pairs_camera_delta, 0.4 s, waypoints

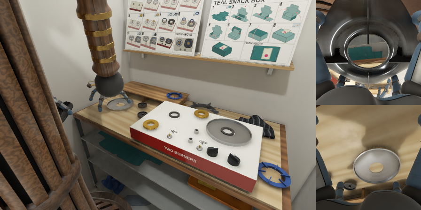R -327 -21 1083, 0 88 47, 15 -47 87, 195, tips 0 -135 160, 136 0 163, 0 136 163, -136 0 163. L -558 62 787, 13 81 57, -99 14 2, 195, tips 0 126 167, 127 0 167, 0 -127 167, -127 0 167. Base. Camera 1362, -1 -88 -47

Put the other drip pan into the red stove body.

R: position x=+42 y=-20 z=+63 rotation rx=+0.0 ry=-15.1 rz=-8.0 thumb thumb_x=+0 thumb_y=+13 thumb_z=+11 index index_x=-15 index_y=+0 index_z=+9 middle middle_x=+0 middle_y=-15 middle_z=+9 ring ring_x=+16 ring_y=+0 ring_z=+10 | L: position x=+0 y=-1 z=+0 thumb thumb_x=-6 thumb_y=-42 thumb_z=+11 index index_x=-66 index_y=-1 index_z=+13 middle middle_x=+1 middle_y=+66 middle_z=+12 ring ring_x=+63 ring_y=-1 ring_z=+12 | base forward=+0 left=+0 turn_left=+0.0
